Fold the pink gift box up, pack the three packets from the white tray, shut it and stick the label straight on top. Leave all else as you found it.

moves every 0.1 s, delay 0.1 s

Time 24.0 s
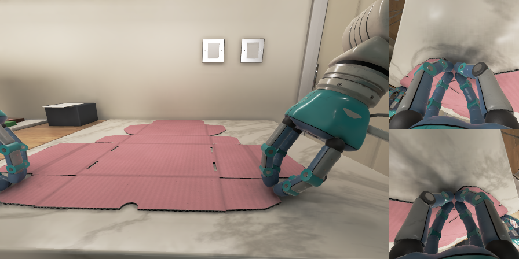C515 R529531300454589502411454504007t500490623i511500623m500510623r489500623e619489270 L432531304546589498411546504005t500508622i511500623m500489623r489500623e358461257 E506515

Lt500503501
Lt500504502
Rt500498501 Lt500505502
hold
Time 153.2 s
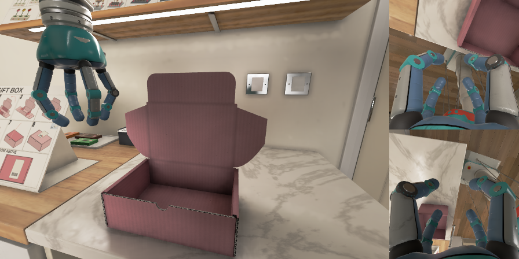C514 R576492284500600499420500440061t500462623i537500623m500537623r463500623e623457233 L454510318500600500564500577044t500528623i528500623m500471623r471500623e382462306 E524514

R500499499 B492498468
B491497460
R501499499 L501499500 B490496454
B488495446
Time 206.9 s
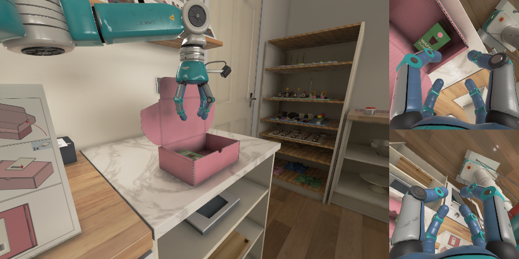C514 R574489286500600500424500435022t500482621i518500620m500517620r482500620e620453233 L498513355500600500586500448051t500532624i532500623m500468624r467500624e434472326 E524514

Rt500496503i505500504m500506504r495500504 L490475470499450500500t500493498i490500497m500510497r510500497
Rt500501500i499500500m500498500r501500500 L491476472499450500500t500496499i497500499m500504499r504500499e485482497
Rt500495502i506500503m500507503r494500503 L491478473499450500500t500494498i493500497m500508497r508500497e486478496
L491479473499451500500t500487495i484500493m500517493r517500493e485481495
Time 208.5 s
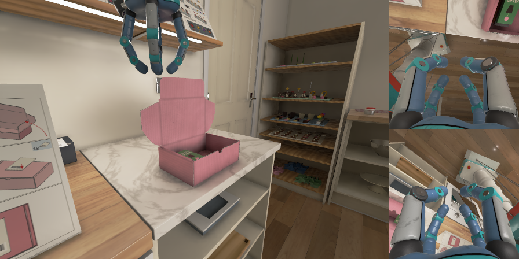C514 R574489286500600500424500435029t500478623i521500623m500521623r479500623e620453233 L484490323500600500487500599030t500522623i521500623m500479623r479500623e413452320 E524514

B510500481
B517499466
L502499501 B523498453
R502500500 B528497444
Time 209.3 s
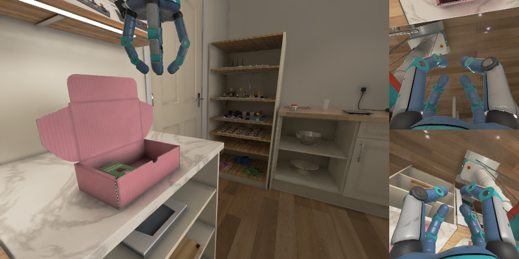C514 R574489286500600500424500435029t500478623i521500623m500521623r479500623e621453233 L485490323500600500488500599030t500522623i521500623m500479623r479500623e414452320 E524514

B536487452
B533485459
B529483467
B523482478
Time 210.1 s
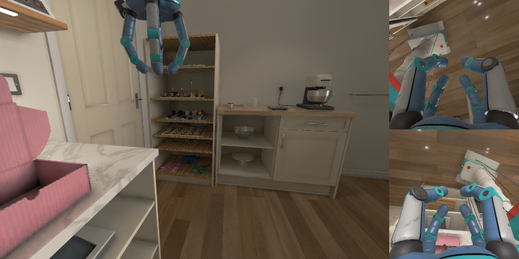C514 R574489286500600500424500435029t500478623i521500623m500521623r479500623e620453232 L484490323500600500488500599030t500522623i521500623m500479623r479500623e414452320 E524514

B520479510
B532480523
B542481533
B551483542
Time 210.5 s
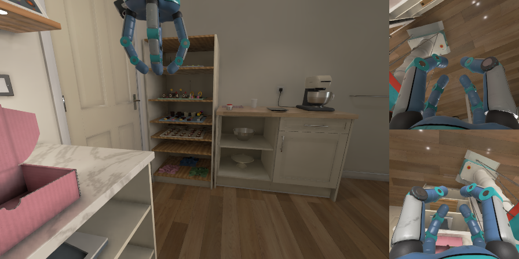C514 R574489286500600500424500435029t500478623i521500623m500521623r479500623e620453233 L484490323500600500488500599030t500522623i521500623m500479623r479500623e413452320 E524514

R498498499 L498498498 B558485548
B564487550
B567489552
B568491553
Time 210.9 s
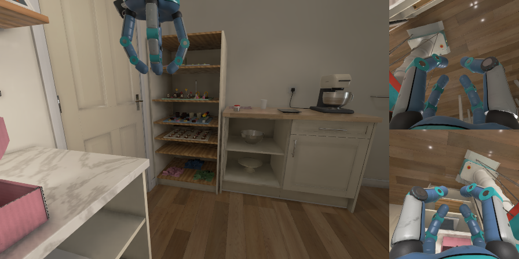C514 R574489286500600500424500435029t500478623i521500623m500521623r479500623e620453234 L484490323500600500488500599030t500522623i521500623m500479623r479500623e413452320 E524514

L499499500 B567493552
B564496550
B558497547
B549499538
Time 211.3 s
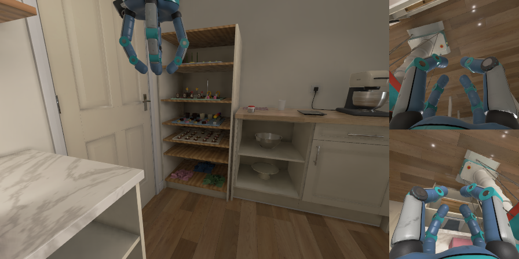C514 R574489286500600500424500435029t500478623i521500623m500521623r479500623e620453233 L484490323500600500488500599030t500522623i521500623m500479623r479500623e413452320 E524514

B540500532
B530501524
B518502516
R499498497
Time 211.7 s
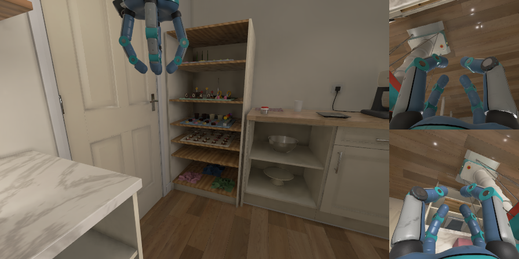C514 R574489286500600500424500435029t500478623i521500623m500521623r479500623e620453233 L484490322500600500488501599030t500522623i521500623m500479623r479500623e413452319 E524514

L499498497
hold
hold
hold
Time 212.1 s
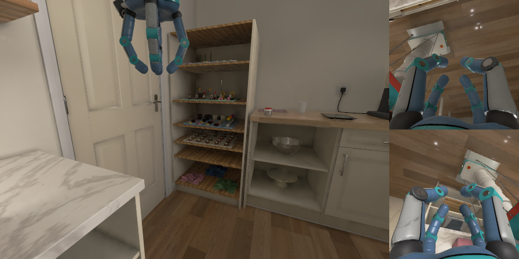C514 R574489286500600500424500435029t500478623i521500623m500521623r479500623e620453234 L484490323500600500488500599030t500522623i521500623m500479623r479500623e413452320 E524514

hold
hold
B500500501
B500500504
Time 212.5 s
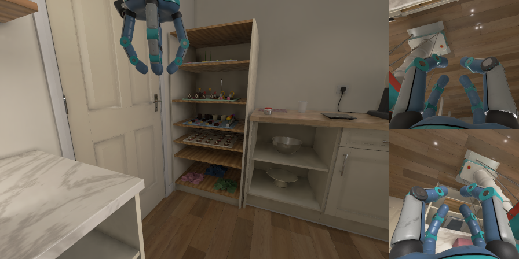C514 R574489286500600500424500435029t500478623i521500623m500521623r479500623e620453234 L484490323500600500488500599030t500522623i521500623m500479623r479500623e413452320 E524514

B500500511
B500500518
B500501524
B500502531
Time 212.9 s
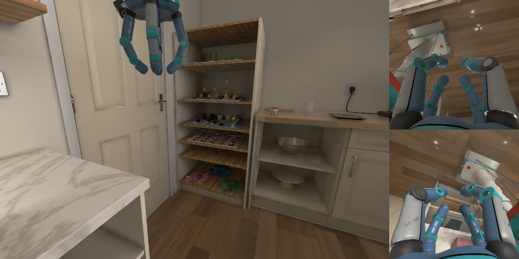C514 R574489286500600500424500435029t500478623i521500623m500521623r479500623e620453232 L484490323500600500488500599030t500522623i521500623m500479623r479500623e414452321 E524514

L499499500 B500503537
R499499501 B500504542
B500505547
B500507553
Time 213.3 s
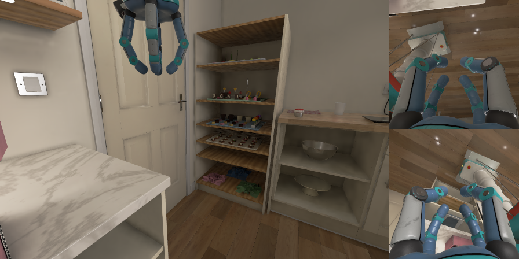C514 R574489286500600500424500435029t500478623i521500623m500521623r479500623e620453234 L484490323500600500488500599030t500522623i521500623m500479623r479500623e413452320 E524514

B500509557
L499499500 B501511561
B501513565
R499499500 B501515568
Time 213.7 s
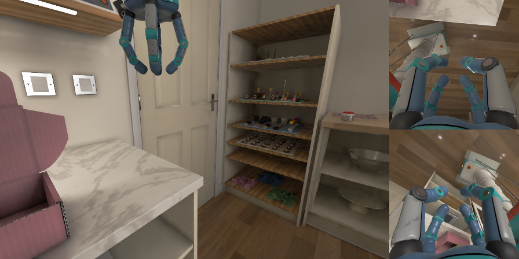C514 R574489286500600500424500435029t500478623i521500623m500521623r479500623e620453234 L484490323500600500488500599030t500522623i521500623m500479623r479500623e413452320 E524514

B502517572
B503520576
B504522576
L499499500 B504524576
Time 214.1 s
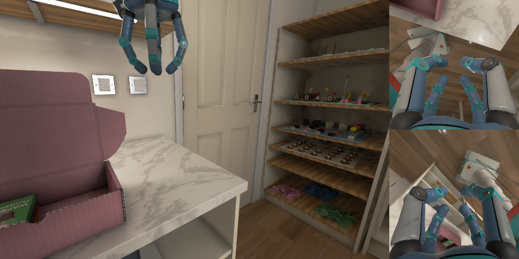C514 R574489286500600500424500435029t500478623i521500623m500521623r479500623e620453234 L484490323500600500488500599030t500522623i521500623m500479623r479500623e413452320 E524514

R500499500 B504528571
B505531568
B504533570
B504536566
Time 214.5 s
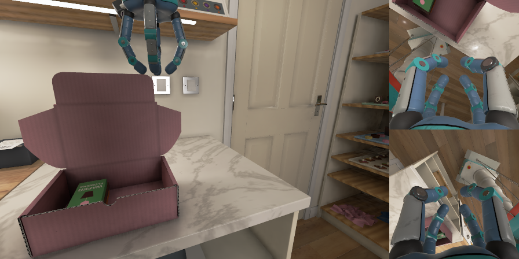C514 R574489287500600500424500435029t500478623i521500623m500521623r479500623e620453234 L484490323500600500487500599030t500522623i521500623m500479623r479500623e413452320 E524514

B503538564
B503541560
B503544557
B502547555
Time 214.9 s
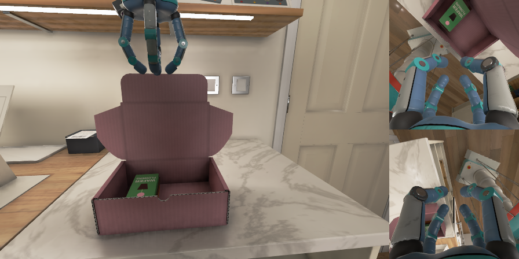C514 R574489286500600500424500435029t500478623i521500623m500521623r479500623e620453230 L484490323500600500488500599030t500522623i521500623m500479623r479500623e416452322 E524514

B502550551
B502552546
B501555543
L500499500 B500557539
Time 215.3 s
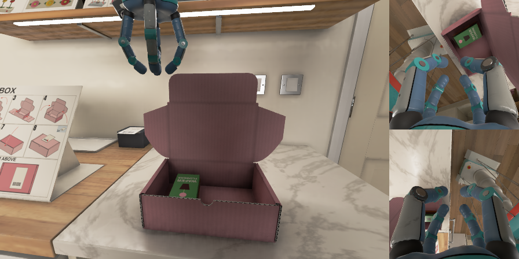C514 R574489286500600500424500435029t500478623i521500623m500521623r479500623e620453231 L484490323500600500488500599030t500522623i521500623m500479623r479500623e415452322 E524514

B500560534
B500562529
B499564524
B498566518
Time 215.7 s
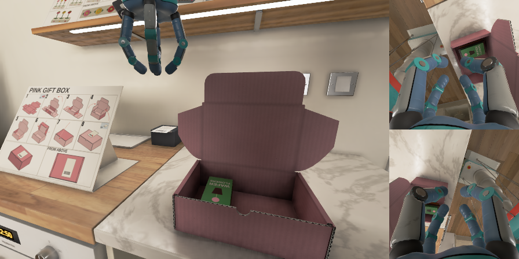C514 R574489286500600500424500435029t500478623i521500623m500521623r479500623e620453232 L484490323500600500488500599030t500522623i521500623m500479623r479500623e414452321 E524514

R499499499 B498568511
B497569505
B497570499
L501498498 B496570502
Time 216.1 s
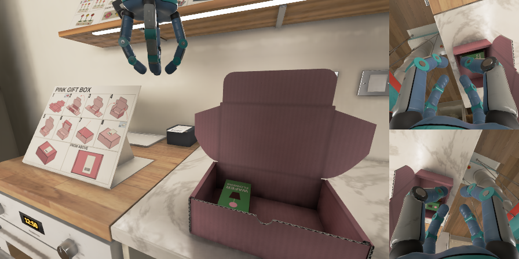C514 R574489286500600500424500435029t500478623i521500623m500521623r479500623e620453234 L484490323500600500488500599030t500522623i521500623m500479623r479500623e412452320 E524514

B495571503
hold
hold
L498499500
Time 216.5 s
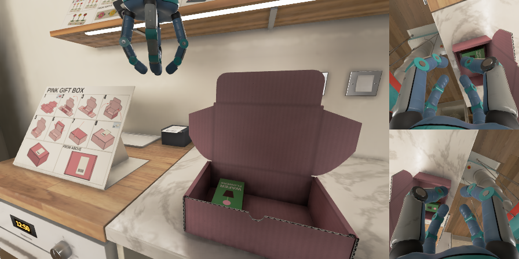C514 R574489286500600500424500435029t500478623i521500623m500521623r479500623e620453233 L484490323500600500488500599030t500522623i521500623m500479623r479500623e414452321 E524514

hold
hold
L503498497
R502497495
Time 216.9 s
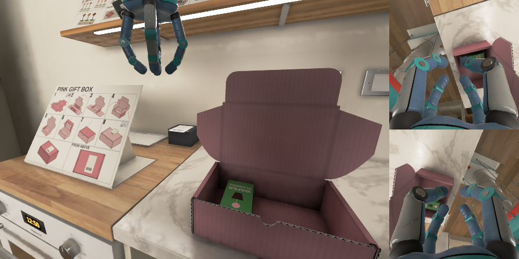C514 R574489286500600499424500435029t500478623i521500623m500521623r479500623e619453237 L484490323500600499488501599030t500522623i521500623m500479623r479500623e410452317 E524514

hold
hold
R499500502
R503501498 L504501499 B499501479
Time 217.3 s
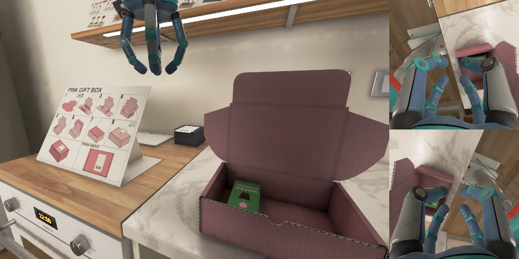C514 R573489286500600500424500435029t500478623i521500623m500521623r479500623e620453234 L484490323500600500487500599030t500522623i521500623m500479623r479500623e413452320 E524514

R507506493500502500500e505510495 L509506498500502500500e508512504
R503514491e505521497 L505512498e508523505
R500521499e503526500 L499522499e504528504
R498524503500499500500e500527504 L496525500500499500500e498529503
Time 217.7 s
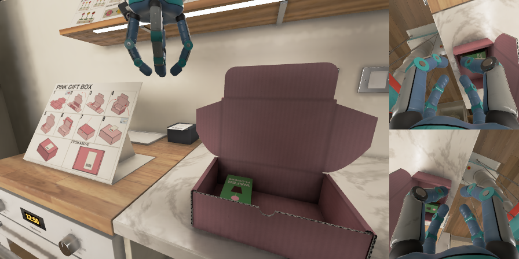C514 R575490285500600500423500436029t500478623i521500623m500521623r479500623e622455233 L486491323500600500489501599030t500522623i521500623m500479623r479500623e415455321 E524514

R497521502e499525505 L496521498e497526502
R497518501500499500500e499523505 L496518498500499500500e498524501
R498519501e500524504 L497520499e499525502
R499519501e501523503 L499519500e500524502
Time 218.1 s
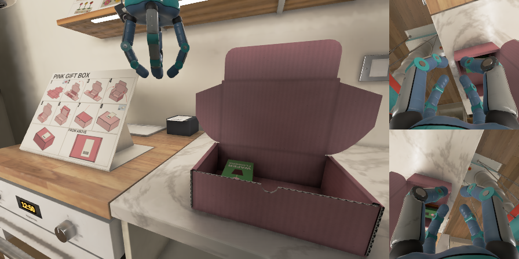C514 R574491286500600500424500435029t500478623i521500623m500521623r479500623e621456235 L484491323500600499488501599030t500522623i521500623m500479623r479500623e414457322 E524514

R499518500e501521502 L500517499e501523502
R499515498e501521502 L499515498e502523502
R499508498e500517502 L499509498e502518502
Le501508501
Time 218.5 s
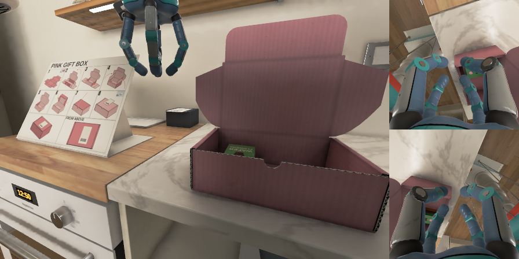C514 R574489286500600500424500435029t500478623i521500623m500521623r479500623e621455236 L484490323500600499488501599030t500522623i521500623m500479623r479500623e414457323 E524514

hold
hold
hold
hold
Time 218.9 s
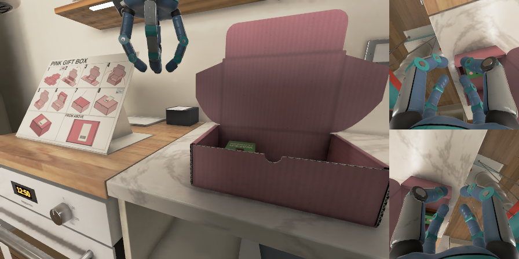C514 R574488286500600500424500435029t500478623i521500623m500521623r479500623e621456236 L484489322500600500488501599030t500522623i521500623m500479623r479500623e415458323 E524514

E494500
E474500
E447500
E427500
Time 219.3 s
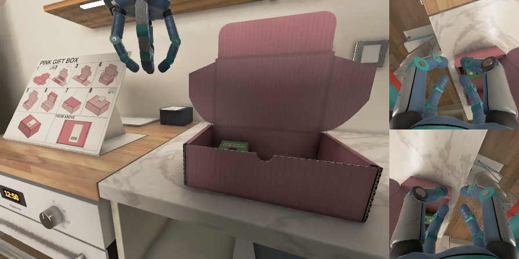C514 R568488293500600500430500428029t500478623i521500623m500521623r479500623e620456248 L475489321500600499478501598030t500522623i521500623m500479623r479500623e406458315 E519514

E429500
R500499499 E451500
hold
hold
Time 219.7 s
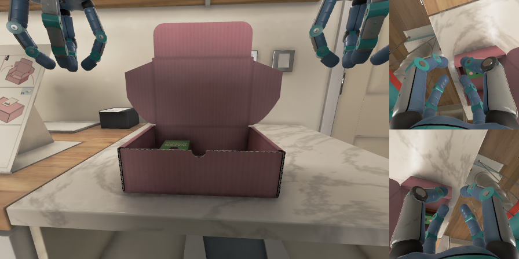C514 R550488307500600500450500414029t500478623i521500623m500521623r479500623e611456276 L453489312500600500455501589030t500522623i521500623m500479623r479500623e387458289 E505514

hold
hold
hold
hold
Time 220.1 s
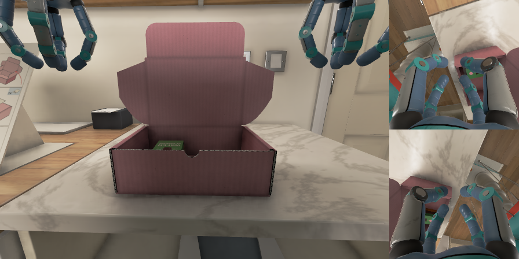C514 R549488308500600500451500413029t500478623i521500623m500521623r479500623e611456277 L452489311500600500454501589030t500522623i521500623m500479623r479500623e387458288 E504514

R494485520500508500500e487480502 L504485519500494500500e511482502
R489473540501514500500e472467505 L508473538501489500500e522465503
R490477540502508501500e473479507 L507477539502495499500e521471503
R493488531503496503500 L505487530503505498500e514490504
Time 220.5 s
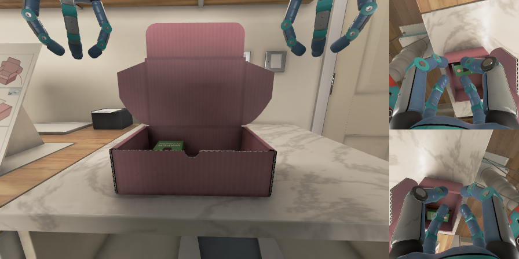C514 R546481321499600501441500420029t500478623i521500623m500521623r479500623e602447280 L455482324501600500447500585030t500522623i521500623m500479623r479500623e393448289 E504514

R495493525505484504500 L505492524504516496500e508501505
R496496521506476505500 L505496521505525495500
R497498519506472506500 L503497519506528494500
R498497519506471506500 L503497518506529494500
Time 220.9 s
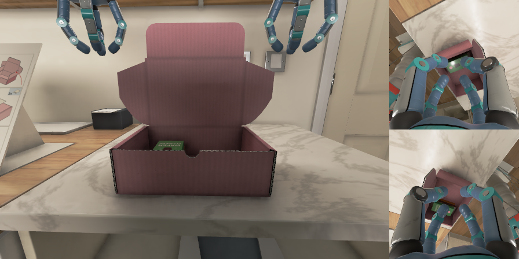C514 R544479331490599506469503405029t500478623i521500623m500521623r479500623e599450282 L457480334509599505477497597030t500522623i521500623m500479623r479500623e396449291 E504514

R498497517506471505500 L503498517506529494500
R498498515506471505500 L503498515506529494500
R499498513505471506500 L502498513505529494500
R499498511505471506500 L502498511505529494500
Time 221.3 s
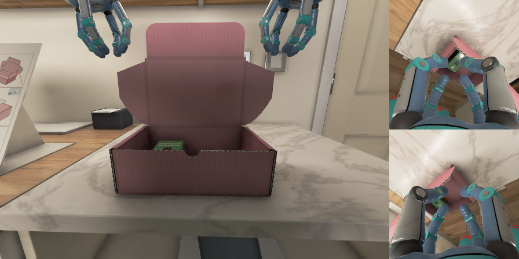C514 R543478339479598507513510401029t500478623i521500623m500521623r479500623e598453284 L459479341521598506520490597030t500522623i521500623m500479623r479500623e397453293 E504514

R499499509506471506500 L502499509506529494500
R499498507506471506500 L501498508506529494500
R500498505506471505500 L500498505506529495500
R500499503505473505500 L500499502505527495500
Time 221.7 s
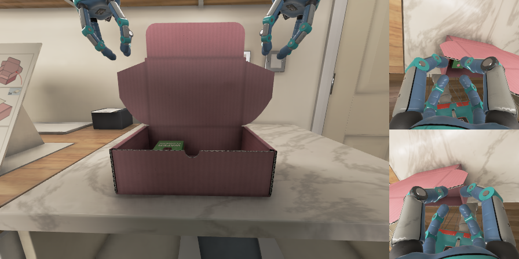C514 R542478342469595504548519414029t500478623i521500623m500521623r479500623e597456285 L459479345531595502555481582030t500522623i521500623m500479623r479500623e398456294 E504514

R500499500503483503500 L500499500503517496500
hold
L500498499
hold
